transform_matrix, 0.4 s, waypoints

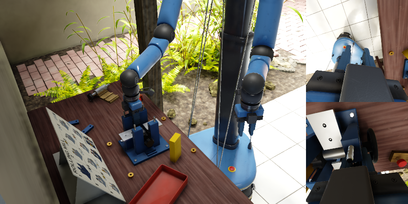R 593 -143 907, -1 0 -100, -39 -92 1, 24. L 457 317 963, 0 0 -100, 64 -77 0, 30. Base. Camera 1335 605 1778, -61 -52 -60, -61 79 -7
right matrix: 0.919 -0.393 -0.005 0.593 -0.393 -0.919 -0.004 -0.143 -0.003 0.006 -1.000 0.907; gripper: 0.024
left matrix: 0.767 0.641 0.005 0.457 0.641 -0.767 -0.001 0.317 0.003 0.004 -1.000 0.963; gripper: 0.030
base: 0.000 0.000 0.000

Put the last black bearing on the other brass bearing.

right matrix: 0.919 -0.393 -0.005 0.592 -0.393 -0.919 -0.004 -0.143 -0.003 0.006 -1.000 0.906; gripper: 0.039
left matrix: 0.767 0.641 0.004 0.458 0.641 -0.767 -0.001 0.317 0.003 0.003 -1.000 0.964
